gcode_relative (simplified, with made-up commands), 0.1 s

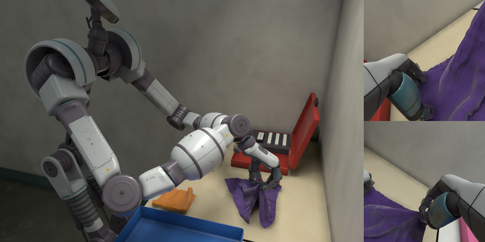R 762 -40 148, -1 -1 -100, 100 0 -1, 0, tips 22 54 151, 31 70 154, 6 67 153. L 754 162 20, 0 0 -100, -100 0 0, 60, tips 21 -17 153, 30 -98 154, 6 -97 154. Base. Camera 805 -1062 802, -31 87 -38, 94 33 0

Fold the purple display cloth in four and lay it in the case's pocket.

T2 G91 G1 X1.0 Y0.4 Z0.0 A0.0 B0.0 C0.0 S70.7
T2 M100 (thumb) 0.3 1.5 0.0
T2 M100 (index) 0.0 -1.5 0.0
T2 M100 (middle) 0.0 -1.6 0.5
